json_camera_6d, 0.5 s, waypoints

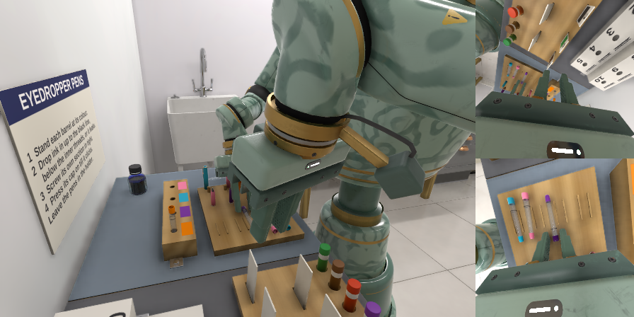R 15 110 605, 11 99 -2, -96 10 -25, 21. L 38 77 305, -14 80 58, -83 23 -51, 22. Base. Camera 367, 0 -92 -39
{"right": {"position": [0.015, 0.110, 0.605], "rotation": [0.242, -0.047, -0.969, -0.964, 0.103, -0.246], "gripper": 0.021}, "left": {"position": [0.038, 0.077, 0.305], "rotation": [0.544, 0.553, -0.631, -0.827, 0.230, -0.513], "gripper": 0.022}, "base": [0.000, 0.000, 0.000]}

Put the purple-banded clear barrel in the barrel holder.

{"right": {"position": [0.015, 0.104, 0.603], "rotation": [0.242, -0.047, -0.969, -0.964, 0.105, -0.245], "gripper": 0.000}, "left": {"position": [0.039, 0.078, 0.304], "rotation": [0.544, 0.552, -0.631, -0.827, 0.230, -0.513], "gripper": 0.022}, "base": [0.000, 0.000, 0.000]}
